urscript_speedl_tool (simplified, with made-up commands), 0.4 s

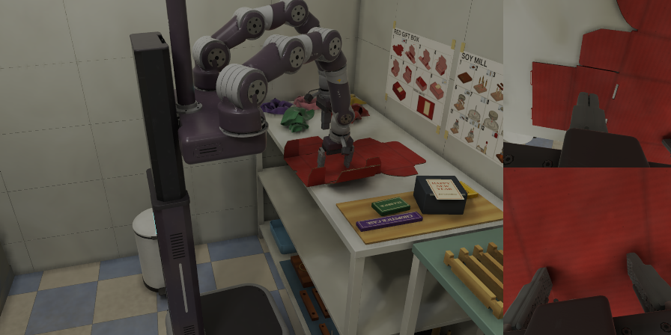R 272 751 1412, -6 98 20, 96 0 28, 94. L 270 681 1619, -1 100 -1, 28 0 -96, 0. Base. Camera 768, -2 47 88, 100 3 0

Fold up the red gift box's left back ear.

right: speedl(in_tool([0.001, 0.000, 0.000, 0.00, 0.00, 0.00]), a=5)
right: rq_move(0)
left: speedl(in_tool([0.101, -0.085, 0.133, 0.00, 0.00, 0.00]), a=5)
left: rq_move(241)
set_base([0.000, 0.000, 0.000])
